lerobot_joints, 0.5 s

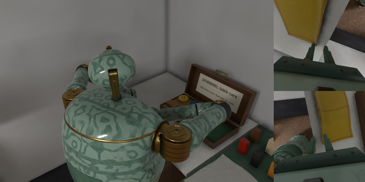R joints 90 16 -108 131 69 -89 80, 337 29 32, 34 32 -89, 91 -36 22, 28. L joints 96 44 -110 131 90 -112 19, 416 224 32, 33 28 -90, -91 36 -22, 29. Torso joints 299. Base. Camera -437 -487 923, 66 50 -56, 56 -82 -7
{"right_j1.pos": 90.4, "right_j2.pos": 15.6, "right_j3.pos": -108.0, "right_j4.pos": 131.4, "right_j5.pos": 68.8, "right_j6.pos": -89.0, "right_j7.pos": 79.6, "right_grip.pos": 26, "left_j1.pos": 95.5, "left_j2.pos": 44.2, "left_j3.pos": -110.4, "left_j4.pos": 131.0, "left_j5.pos": 89.8, "left_j6.pos": -112.1, "left_j7.pos": 19.2, "left_grip.pos": 26, "t1.pos": 299.2, "forward.pos": 0.0, "left.pos": 0.0, "turn_left.pos": 0.0}

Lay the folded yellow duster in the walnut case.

{"right_j1.pos": 95.2, "right_j2.pos": 23.7, "right_j3.pos": -99.5, "right_j4.pos": 121.4, "right_j5.pos": 90.8, "right_j6.pos": -71.9, "right_j7.pos": 39.4, "right_grip.pos": 28, "left_j1.pos": 104.8, "left_j2.pos": 40.9, "left_j3.pos": -108.8, "left_j4.pos": 124.5, "left_j5.pos": 114.7, "left_j6.pos": -112.8, "left_j7.pos": 23.6, "left_grip.pos": 29, "t1.pos": 299.2, "forward.pos": 0.0, "left.pos": 0.1, "turn_left.pos": 0.0}
